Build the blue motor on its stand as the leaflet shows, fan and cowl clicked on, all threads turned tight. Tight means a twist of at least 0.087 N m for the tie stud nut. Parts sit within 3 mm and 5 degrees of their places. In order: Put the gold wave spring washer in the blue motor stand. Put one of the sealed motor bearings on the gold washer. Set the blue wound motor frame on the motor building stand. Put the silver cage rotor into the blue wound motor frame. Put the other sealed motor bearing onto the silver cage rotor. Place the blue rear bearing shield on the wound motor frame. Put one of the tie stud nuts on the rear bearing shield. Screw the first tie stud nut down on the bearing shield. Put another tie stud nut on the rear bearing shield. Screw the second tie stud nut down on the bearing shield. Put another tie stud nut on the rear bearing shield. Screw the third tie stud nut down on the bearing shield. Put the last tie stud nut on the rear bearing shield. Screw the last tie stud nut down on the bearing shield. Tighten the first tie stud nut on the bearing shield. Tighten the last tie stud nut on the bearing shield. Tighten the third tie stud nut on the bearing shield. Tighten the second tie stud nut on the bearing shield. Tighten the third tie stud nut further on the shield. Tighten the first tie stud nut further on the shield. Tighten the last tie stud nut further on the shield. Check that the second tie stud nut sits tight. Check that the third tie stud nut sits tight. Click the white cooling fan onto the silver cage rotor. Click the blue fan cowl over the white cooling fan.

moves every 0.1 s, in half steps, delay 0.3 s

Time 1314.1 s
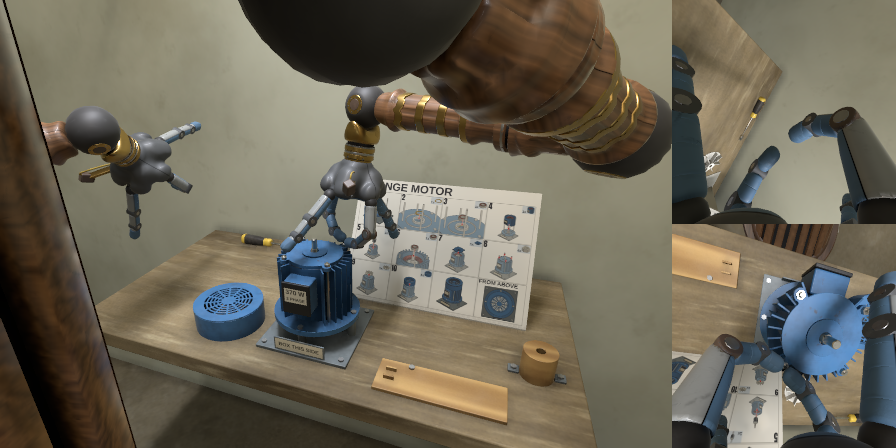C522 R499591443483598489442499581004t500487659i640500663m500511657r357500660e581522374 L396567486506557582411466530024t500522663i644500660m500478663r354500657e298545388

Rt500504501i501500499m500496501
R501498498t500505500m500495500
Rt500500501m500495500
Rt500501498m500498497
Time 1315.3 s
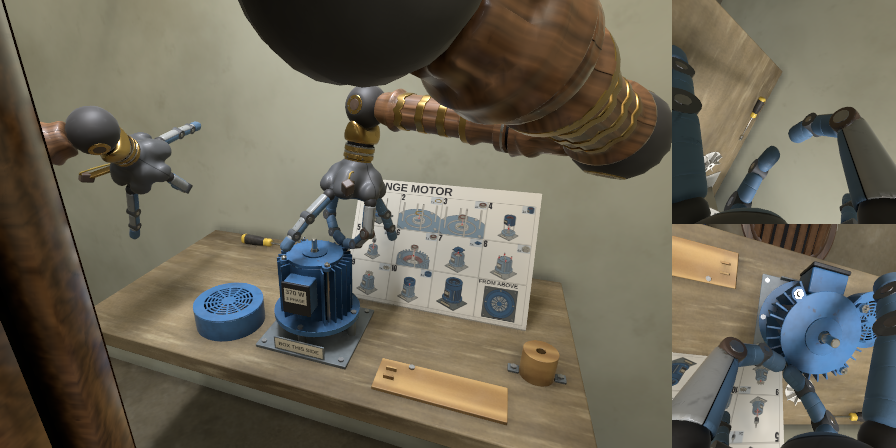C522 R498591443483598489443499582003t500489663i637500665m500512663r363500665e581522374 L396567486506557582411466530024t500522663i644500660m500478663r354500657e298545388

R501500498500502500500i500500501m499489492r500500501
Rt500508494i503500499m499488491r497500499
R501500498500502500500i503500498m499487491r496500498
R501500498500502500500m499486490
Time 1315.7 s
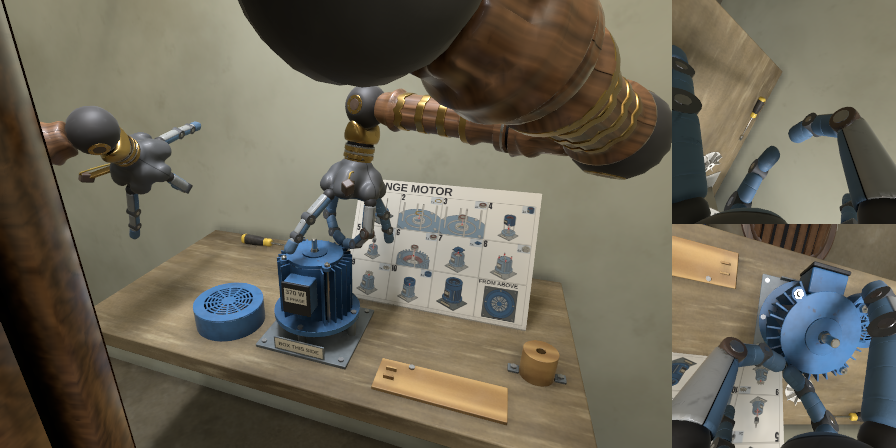C522 R498591443483598489443499582003t500489663i629500670m500512663r372500670e581522374 L396567486506557582411466530024t500522663i644500660m500478663r354500657e298545388

R501500498500504500500t500509493i501500499m499486489
hold
Rt500510492m499485488
R501500498500502500500t500511491i499500500m499484487
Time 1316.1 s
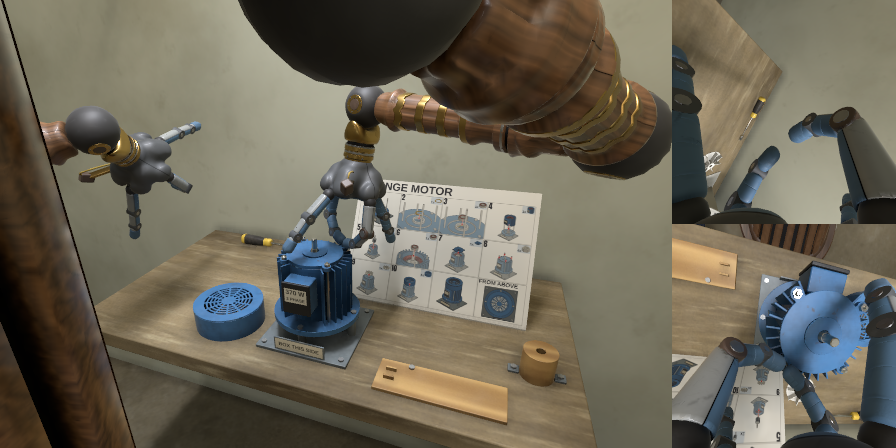C522 R498591443483598489445499583003t500489663i632500669m500511663r368500668e581522374 L396567486506557582411466530024t500522663i644500660m500478663r354500657e298545388

Re502496501
R501500498502502501500t500512491i499500501m499482486r501500500
R501502498500504500500
Rt500513490i499500501m499481484r502500501
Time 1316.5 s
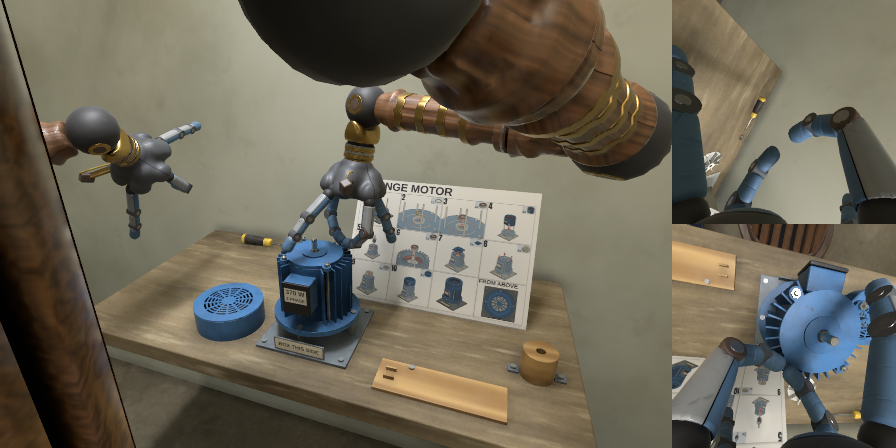C522 R498591443483598490446499584003t500489663i631500668m500511663r368500668e581523373 L396567486506557582411466530024t500522663i644500660m500478663r354500657e298545388

R501502498500502500500
Rt500514489i498500501m499480483r502500502
R501502498500502500500t500514488i498500501m499479482r502500502
R499502497500504500500
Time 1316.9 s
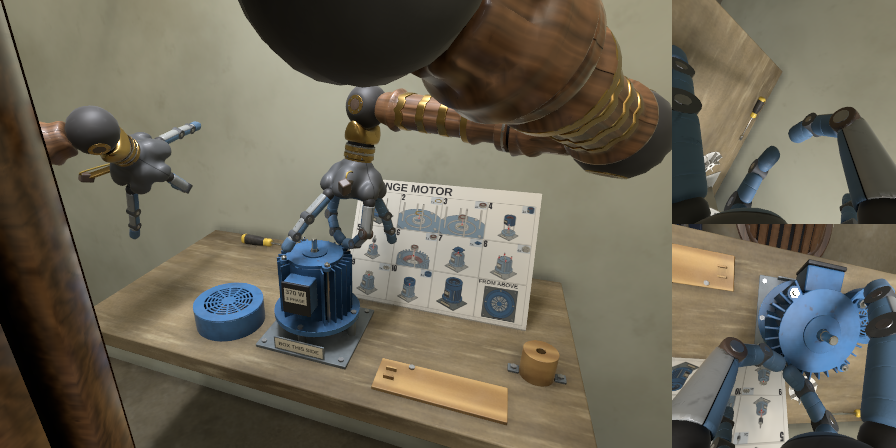C522 R498591443482598490448500585003t500489663i631500669m500511663r369500669e581522373 L396567486506557582411466530024t500522663i644500660m500478663r354500657e298545388

Rt500515487i498500501m499478480r501500500
hold
R501502498500502500500t500516486i498500501m499476479
Ri498500501m499476478r503500501
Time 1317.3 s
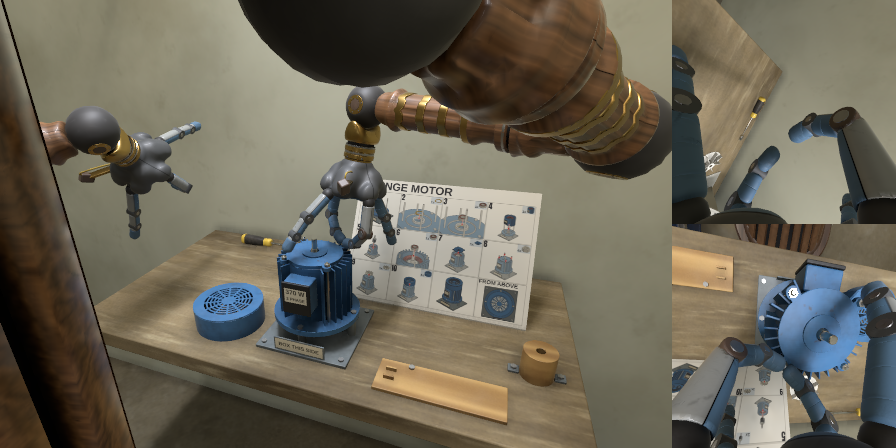C522 R498591443482598490450500586003t500489663i628500670m500511663r371500671e581522373 L396567486506557582411466530024t500522663i644500660m500478663r354500657e298545388

R501502498500502500500
R501502498502504501500t500517485i498500501m499474477r503500502
hold
R499502497500502500500t500518484i498500501m499473475r502500501
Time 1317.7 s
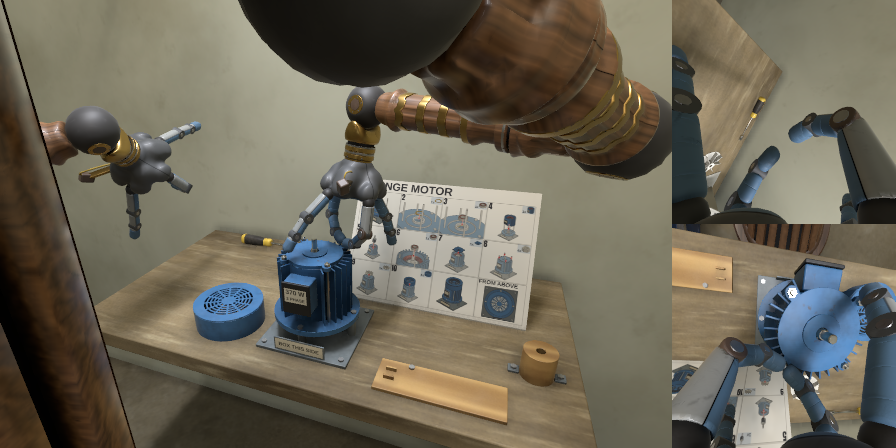C522 R498591443482598490451500587003t500489663i626500671m500511663r373500671e581522373 L396567486506557582411466530024t500522663i644500660m500478663r354500657e298545388

hold
R499502497500502500500t500519483i498500502m499472473r502500501
hold
R501502498499502502500t500520482i497500502m499471472r502500501
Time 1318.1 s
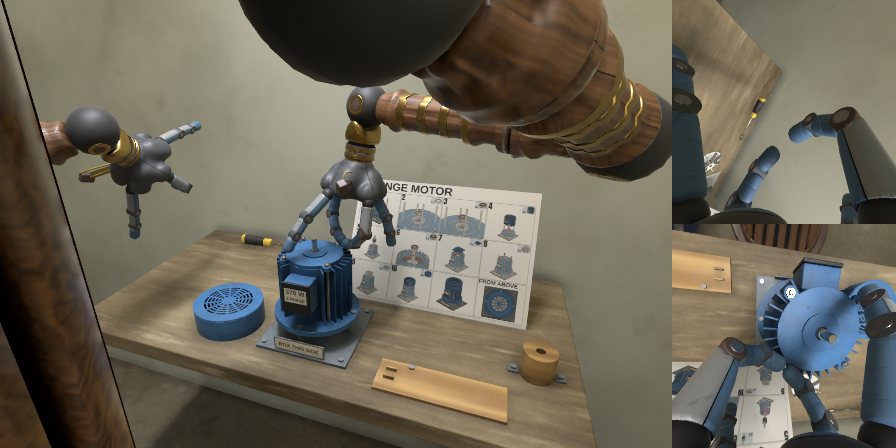C522 R498591443482598491452499588003t500489663i625500672m500511663r376500673e581523373 L396567486506557582411466530024t500522663i644500660m500478663r354500657e298545388

hold
Rt500521481m499470470r502500501
hold
Rt500521480i498500501m499469469r502500501
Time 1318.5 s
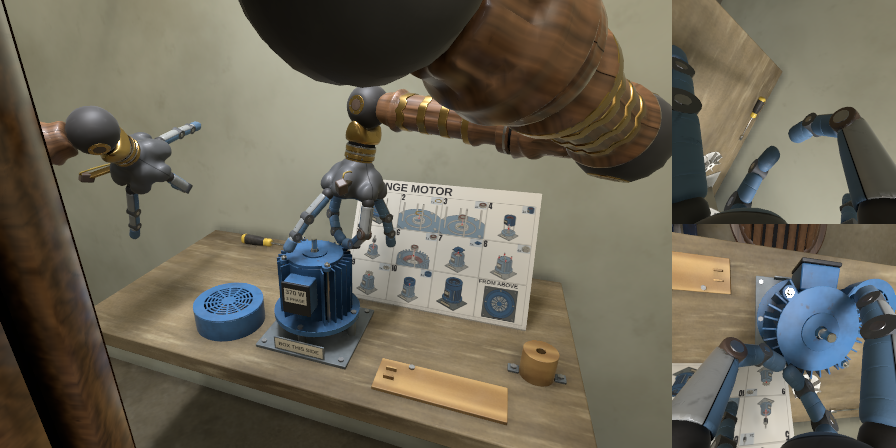C522 R498591443482598491453500588003t500489663i622500674m500511663r378500674e581523372 L396567486506557582411466530024t500522663i644500660m500478663r354500657e298545388

Rt500522479m499468467r502500501
hold
R499502497500504500500t500522478i498500501m499467466r502500501
R499502497500508500500
R499502497500508500500t500523477i497500501m499466464r503500501
R499502497500508500500
R499502497500508500500
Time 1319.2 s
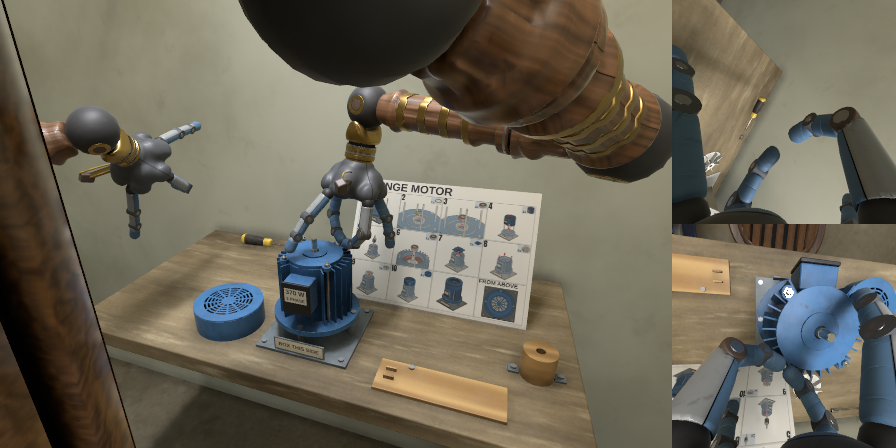C522 R498591443482598491455500589003t500489663i619500676m500511663r381500675e581523372 L396567486506557582411466530024t500522663i644500660m500478663r354500657e298545388

R499502497500508500500
R499502497500508500500i499500500r501500501
R499502497500508500500
R499502497499508502500
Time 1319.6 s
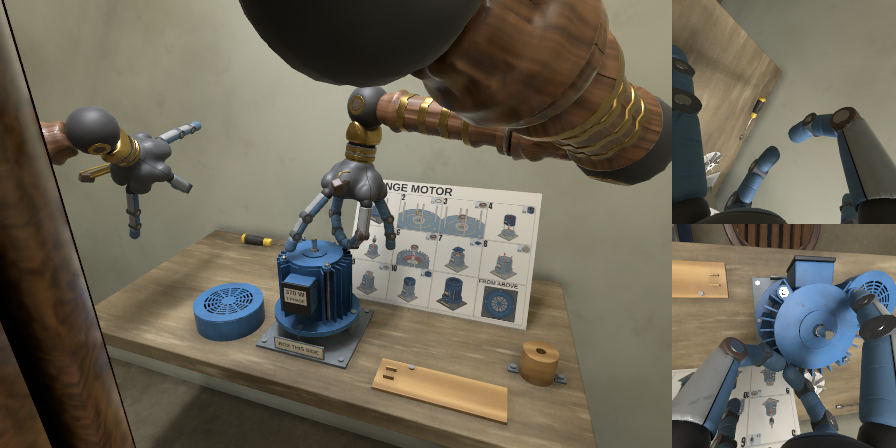C522 R498591443482598492461500592003t500489663i616500677m500511663r384500676e582524372 L396567486506557582411466530024t500522663i644500660m500478663r354500657e298545388

R501502498499508502500
R499502497500508500500
R499502497500508500500
R499502497500508500500e500498500
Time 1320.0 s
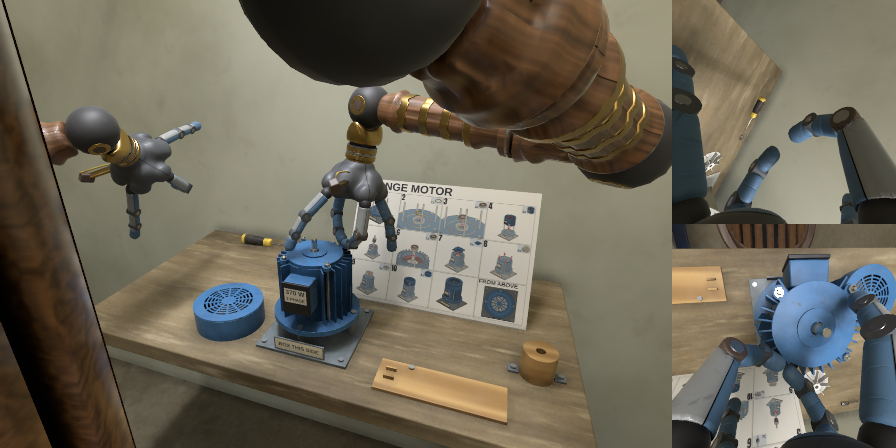C522 R498591443481598493466501594003t500489663i615500677m500511663r384500677e582525371 L396567486506557582411466530024t500522663i644500660m500478663r354500657e298545388

R499502497500508500500
R499502497500508500500
R499502497500510500500
R499502497498508499500
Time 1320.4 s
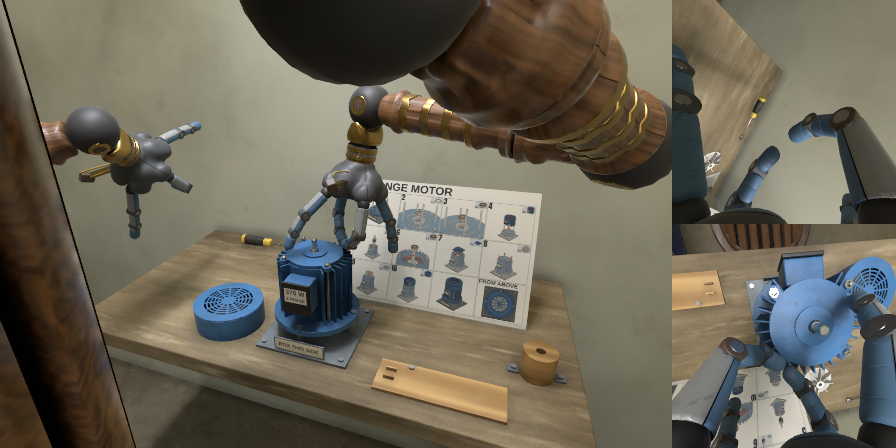C522 R498591443481598494472501596003t500489663i615500677m500511663r384500677e582525371 L396567486506557582411466530024t500522663i644500660m500478663r354500657e298545388

R499502497498508499500
R499502497500508500500
R499502497500508500500
R499502497500508500500
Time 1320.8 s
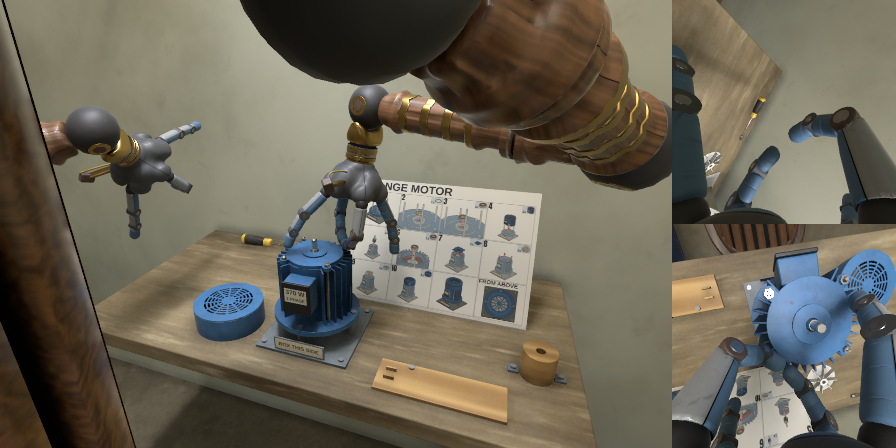C522 R498591443481598494478501598003t500489663i615500677m500511663r384500677e582525370 L396567486506557582411466530024t500522663i644500660m500478663r354500657e298545388

R499502497500508500500
R499502497500508500500
R499502497500508500500
R499502497498508499500
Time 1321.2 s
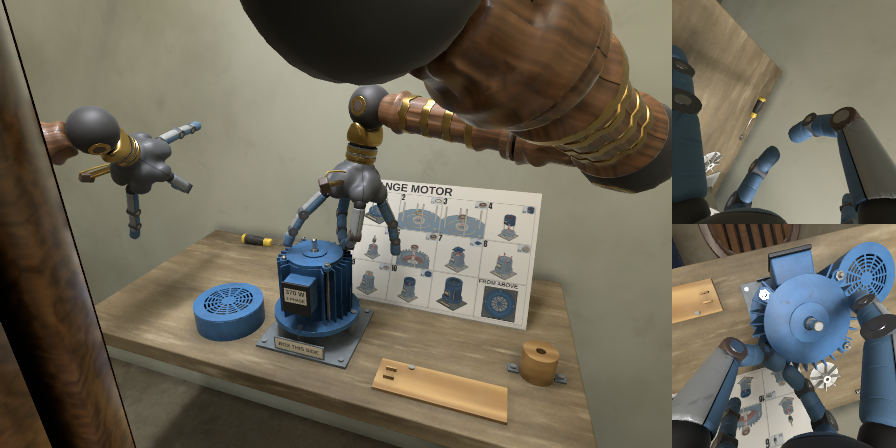C522 R498591443481598496484501599003t500489663i615500677m500511663r384500677e582526370 L396567486506557582411466530024t500522663i644500660m500478663r354500657e298545388

R499502497498508499500
hold
hold
R501498498
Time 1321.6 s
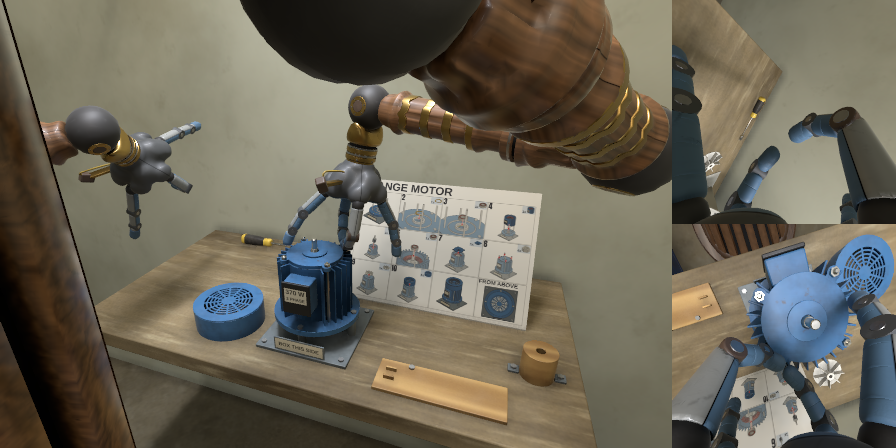C522 R498591443481598496490502599003t500489663i615500677m500511663r384500677e582526369 L396567486506557582411466530024t500522663i644500660m500478663r354500657e298545388

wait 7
Rt500522479m499469468
R501500498t500511491m499484487
R499502497t500499500m500499500
Rm500501500
Rt500498500m500502500
Rt500497500m500503500
Rt500495500i502500499m500505500r498500499
Rt500491500i514500493m500509500r485500492
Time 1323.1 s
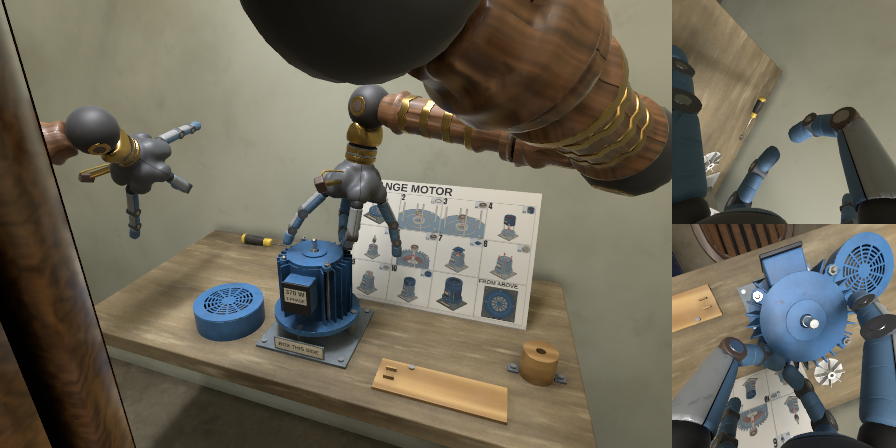C522 R498591444481598496491502600004t500488663i615500677m500511663r384500677e582526369 L396567486506557582411466530024t500522663i644500660m500478663r354500657e298545388

Rt500493500i517500491m500507500r483500491
Rt500497500i520500488r483500490
Ri515500490r485500489
R502498497i512500491r487500490
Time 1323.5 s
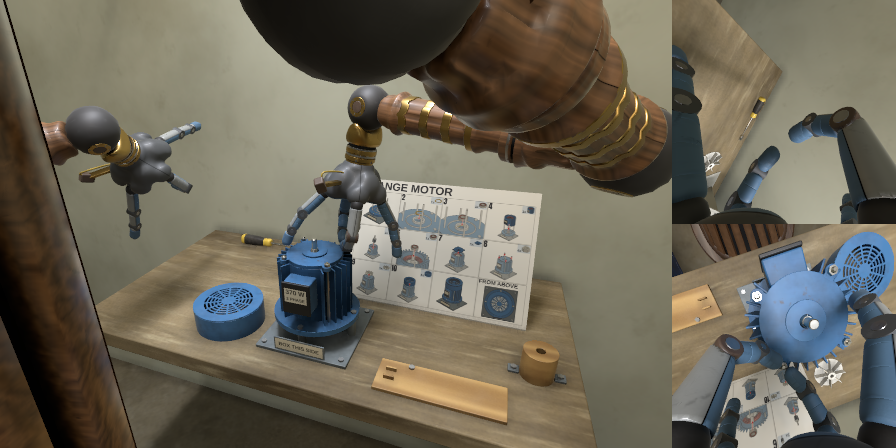C522 R498591444481598496491502600014t500482663i619500675m500516663r381500675e582526369 L396567486506557582411466530024t500522663i644500660m500478663r354500657e298545388

Ri508500493r490500492
R501496498i505500496
hold
hold
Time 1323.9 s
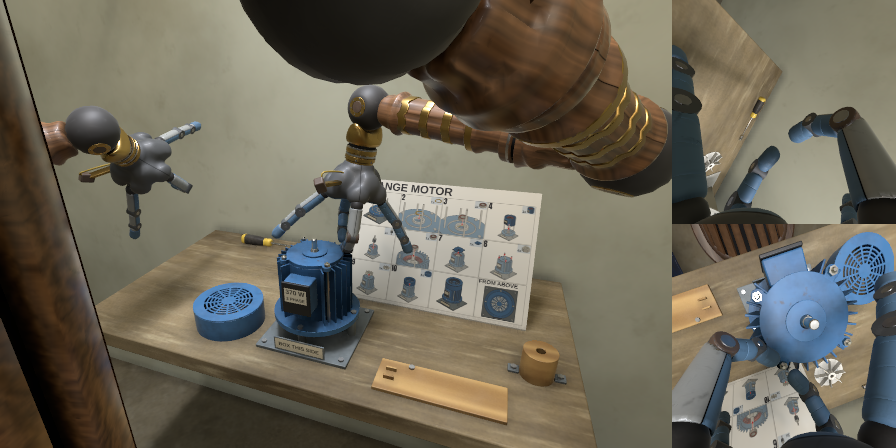C522 R498591443481598496491502600022t500479663i640500662m500520663r360500662e582526369 L396567486506557582411466530024t500522663i644500660m500478663r354500657e298545388

R502496497
hold
hold
R499500497
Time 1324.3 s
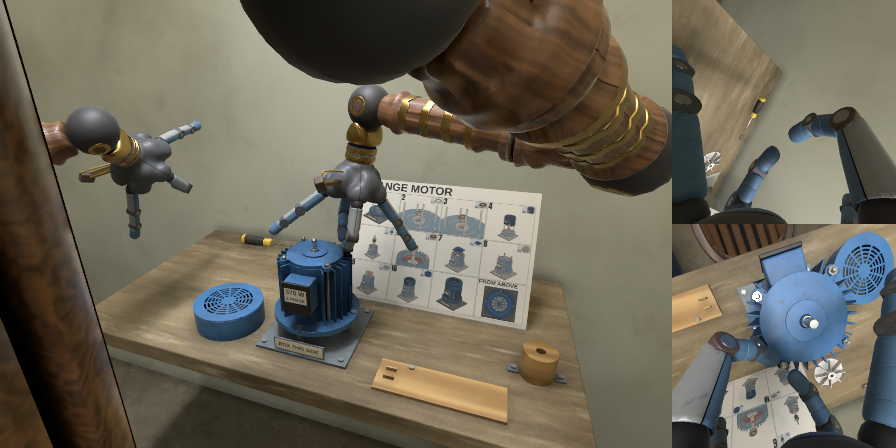C522 R498591444481598496491502600022t500479663i646500658m500520663r355500658e582526369 L396567486506557582411466530024t500522663i644500660m500478663r354500657e298545388

Ri500500499
hold
Ri501500499
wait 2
R501498498503462502500m500499500
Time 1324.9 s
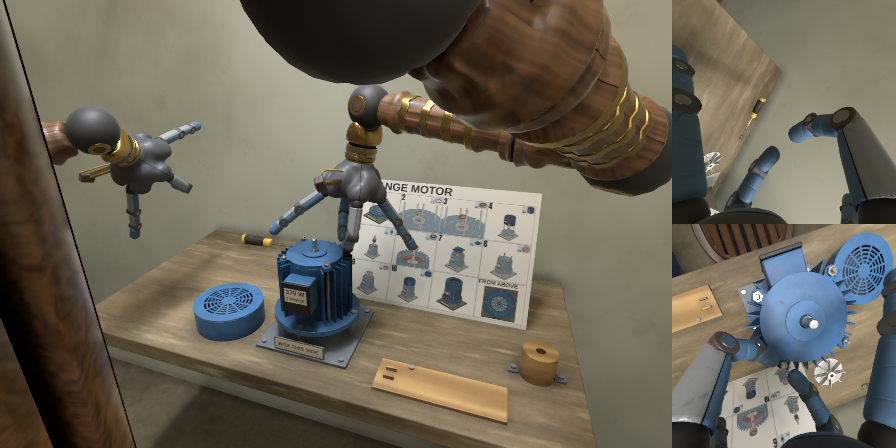C522 R498591443481598496491502600022t500479663i645500658m500520663r355500658e582526369 L396567486506557582411466530024t500522663i644500660m500478663r354500657e298545388

R501498498505424503500t500504497i497500502m500494496r501500501
R501498498505410503500t500503500i500500501m500498500r499500499e490472529
R500498500506408502500t500504498i499500501m500495497r501500501
R498498499510408499500t500507495i496500504m500489493r507500506e489468531
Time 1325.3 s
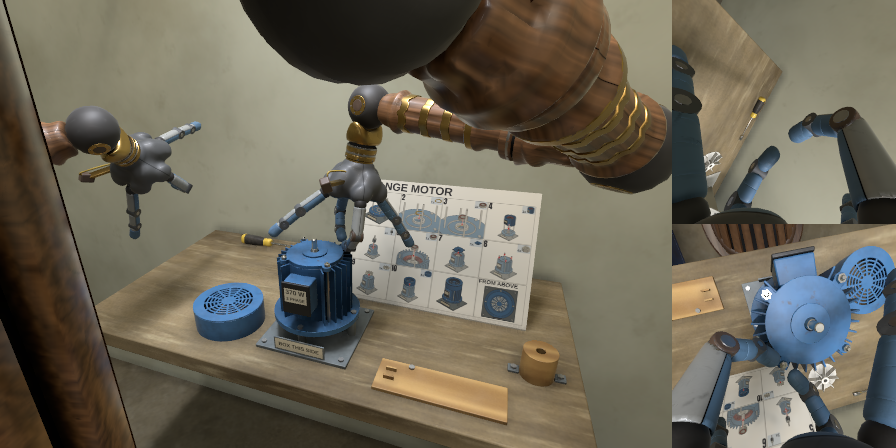C522 R498591443481598494472501596021t500479663i646500657m500520663r355500658e582526370 L396567486506557582411466530024t500522663i644500660m500478663r354500657e298545388

R499498497511416498500t500500501i501500500m500501501r499500500
R501498496506448499500
hold
hold
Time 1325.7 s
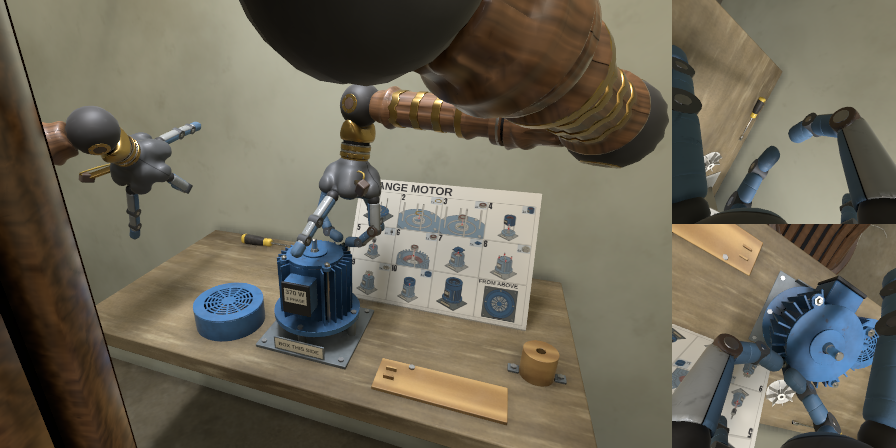C522 R498591444487598488417496556006t500486659i643500660m500511658r358500661e580520376 L396567486506557582411466530024t500522663i644500660m500478663r354500657e298545388

hold
R502502497t500505500m500496501
R502504497
Rt500505500m500495500
